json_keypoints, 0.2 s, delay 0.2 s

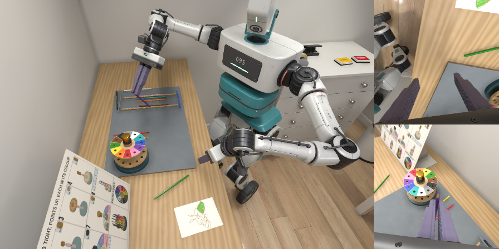R 558 -185 1097, 62 18 -76, 27 -96 -1, 7. L 448 165 937, -6 -50 -87, 99 -12 0, 76. Base. Camera 854 503 1640, -45 -54 -71, -78 63 2
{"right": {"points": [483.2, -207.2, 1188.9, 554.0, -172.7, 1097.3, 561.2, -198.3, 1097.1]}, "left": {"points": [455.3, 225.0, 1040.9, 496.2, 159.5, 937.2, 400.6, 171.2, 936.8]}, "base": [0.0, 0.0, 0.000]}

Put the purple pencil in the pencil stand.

{"right": {"points": [509.9, -163.2, 1185.4, 592.5, -109.7, 1116.2, 601.5, -127.5, 1116.0]}, "left": {"points": [455.3, 225.1, 1040.7, 496.2, 159.6, 937.0, 400.7, 171.2, 936.7]}, "base": [-0.1, 0.0, 0.000]}
